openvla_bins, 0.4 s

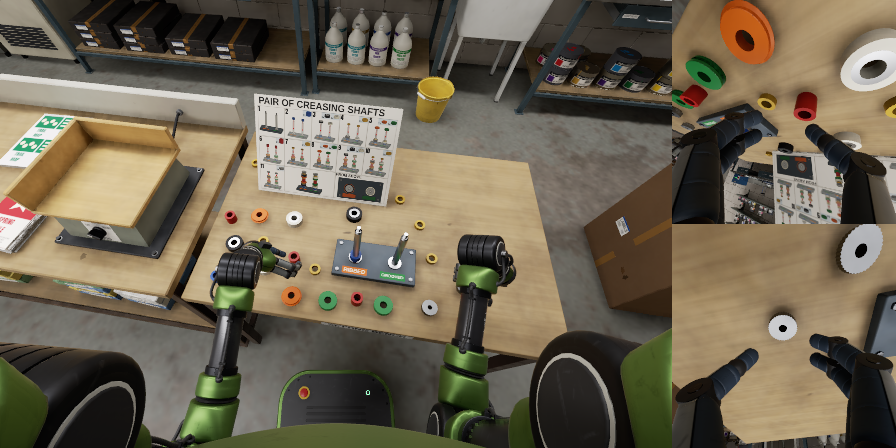R 377 153 817, 4 35 94, -97 -23 12, 56, tips 0 -37 145, 12 36 146, -12 36 146. L -136 104 846, 51 19 84, -68 -51 53, 47, tips 0 32 146, 12 -31 146, -12 -31 146. Base. Head 0 58. Camera 857, 0 -52 -85

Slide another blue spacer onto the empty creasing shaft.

128 128 128 128 128 128 114 128 128 128 128 128 128 128 128 128 54 134 126 126 119 124 95 128 128 128 128 128 128 128 128 128 128 128 128 128 128
